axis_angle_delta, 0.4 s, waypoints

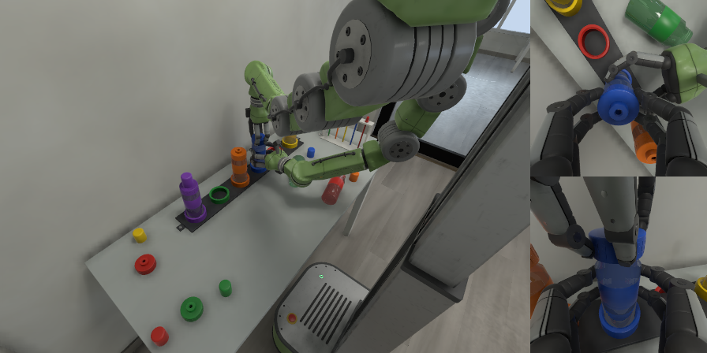R 548 -111 847, 96 -19 -21, -20 -98 0, 49, tips 18 -32 146, 18 33 146, -18 33 146, -18 -34 146. L 551 -111 911, 0 0 -100, -84 55 0, 39, tips 19 27 146, 18 -28 146, -18 -28 146, -18 27 146. Base. Camera -4 535 1507, 45 -57 -69, -77 -64 2

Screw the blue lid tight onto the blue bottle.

right position: 0.0 0.0 0.1; rotation: -0.26 -0.73 0.63 0.1; gripper: 3.4; thumb: 0.0 2.7 -0.9; index: 0.0 -3.9 -1.6; middle: 0.0 -4.1 -1.6; ring: 0.0 4.0 -1.6
left position: -0.1 0.0 -0.2; rotation: 0.00 0.00 -1.00 52.1; gripper: 2.4; thumb: -0.1 -2.6 -1.0; index: 0.3 3.9 -1.8; middle: 0.3 3.8 -1.7; ring: 0.3 -3.7 -1.6
base: 0.0 0.0 0.0
